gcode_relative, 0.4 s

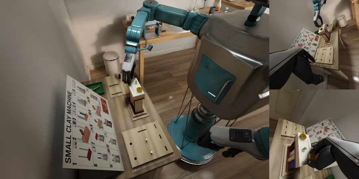R 512 -170 194, 0 -1 -100, 70 71 -1, 20, tips 15 29 124, 24 62 125, 7 66 125. L 400 280 253, 0 0 -100, -69 72 0, 35, tips 15 -12 125, 15 -81 126, 7 -43 74. Base. Camera 658 339 667, -22 -65 -72, -94 35 -3

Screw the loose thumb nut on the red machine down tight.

T1 G91 G1 X0.4 Y-0.3 Z-0.5 A-0.1 B-0.2 C-39.1 S4.6
T2 G91 G1 X0.0 Y0.0 Z0.0 A0.0 B0.0 C0.0 S35.5
